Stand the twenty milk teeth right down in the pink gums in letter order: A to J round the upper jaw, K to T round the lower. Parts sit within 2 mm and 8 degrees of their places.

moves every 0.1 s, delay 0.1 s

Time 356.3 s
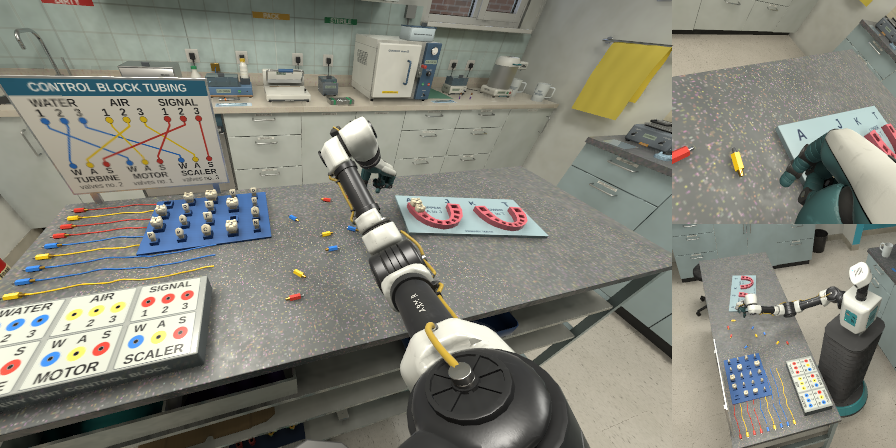C539 R528603419499600501575500567026t515519625i515575625m507544574r490540566l479539559e534594335 E454535

R447498495499486498500
R447498493498486499500
R447498492498485499500
R447499490499485498500
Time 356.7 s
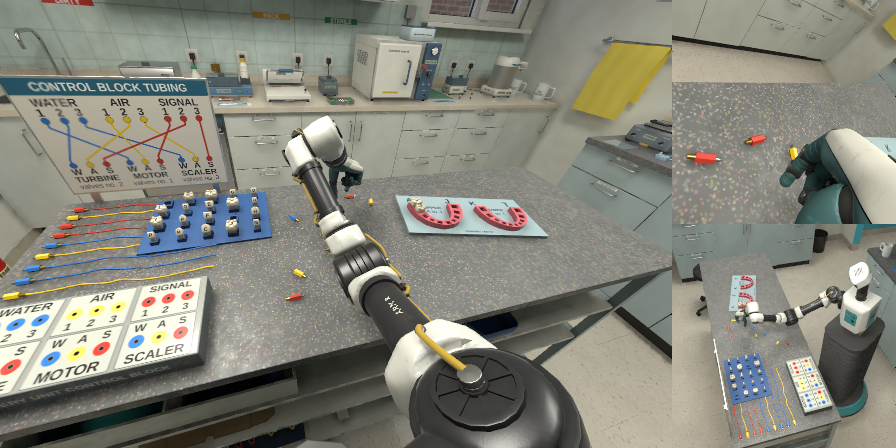C539 R505603417502600498558501581026t515519625i515575625m507544574r490540566l479539559e517595333 E454535

R448499488499485498500
R448499486499485498500
R448499485500485498500
R449500483500485498500
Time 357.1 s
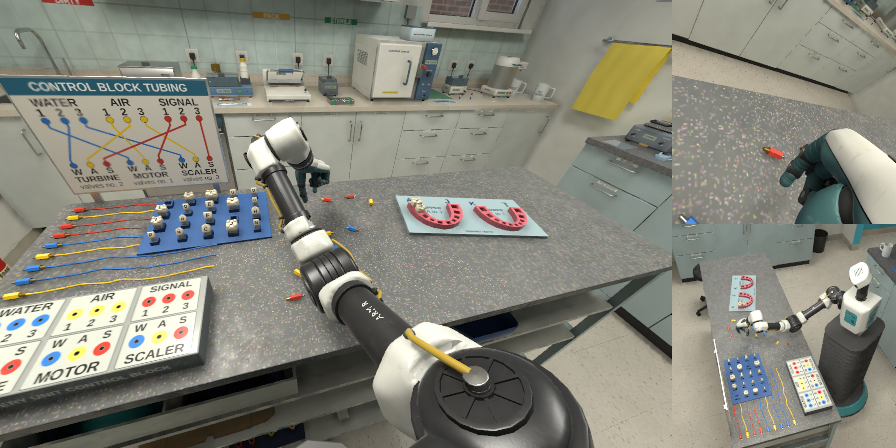C539 R482603413506600497538500593026t515519625i515575625m507544574r490540566l479539559e502595329 E454535

R450500482499485498500
R450501480499485498500
R450501479500485498500
R451501478500485498500
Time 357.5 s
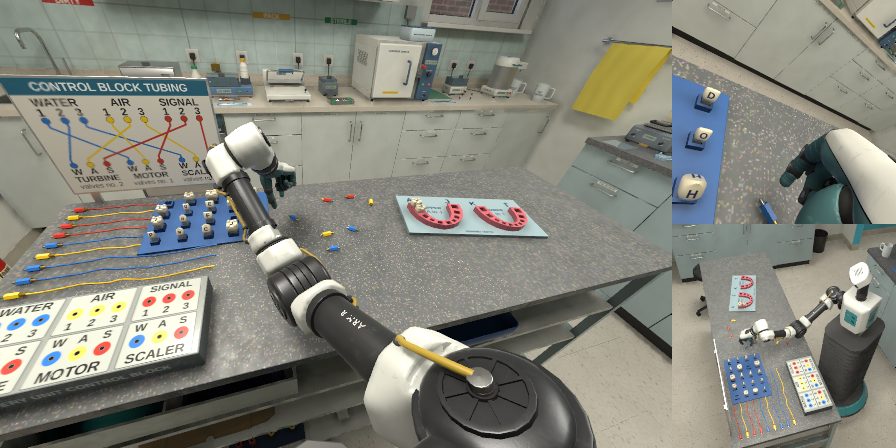C539 R461604405510599498516500599026t515519625i515575625m507544574r490540566l479539559e489595322 E454535

R451501476500485498500
R451501475500486498500
R452501475500486498500
R455501476500486498500
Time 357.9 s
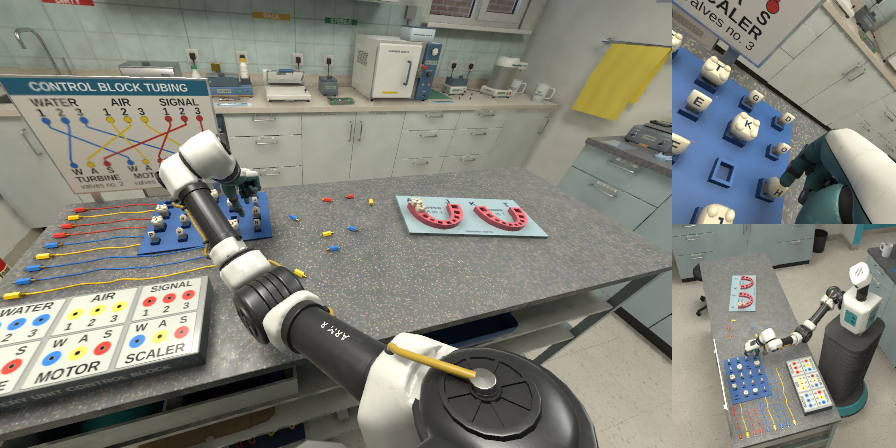C539 R439605395514599501494500600026t515519625i515575625m507544574r490540566l479539559e478593314 E454535

R460501478501487498500
R468501481501490499500
R475502485500493499500
R483502490500495499500
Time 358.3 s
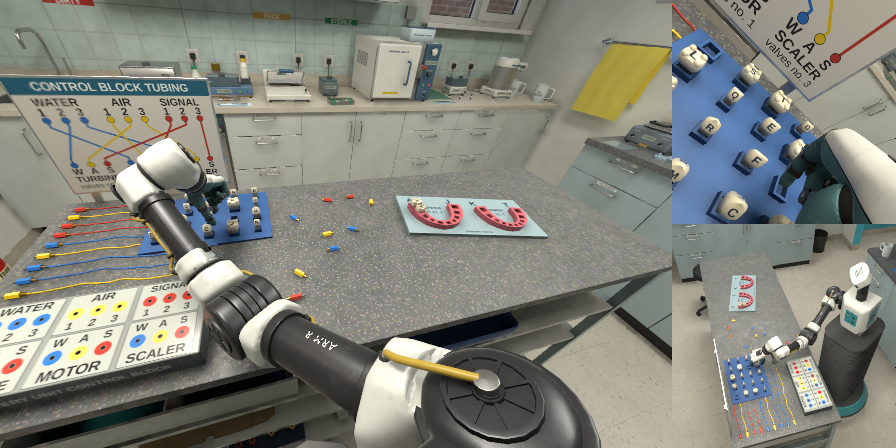C539 R423606387516599504477500597026t515519625i515575625m507544574r490540566l479539559e470591307 E454535

R489502493500496500500
R495501496
hold
hold
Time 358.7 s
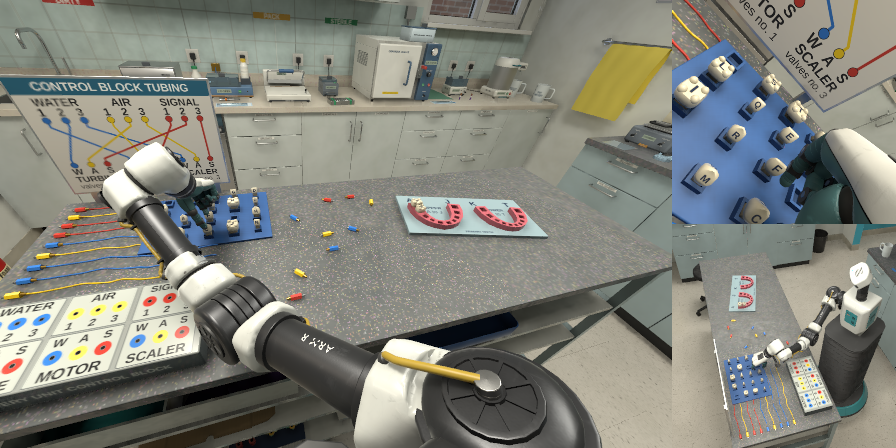C539 R419608385517598504472500596026t515519625i515575625m507544574r490540566l479539559e468590305 E454535

R500510498t500503500i500498500
R500520498t500505500i500495500
R501518498t500506500
R501509498t500505500i500495500
